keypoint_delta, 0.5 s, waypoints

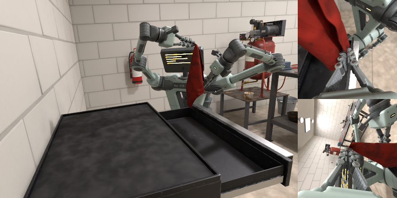R 201 18 979, 88 26 40, -19 96 -21, 2. L 265 223 959, -38 72 58, 84 0 54, 2. Camera 1291, -2 28 96, 100 7 0

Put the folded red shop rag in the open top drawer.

R496498509505509484506500486 L497494486500509489507508494
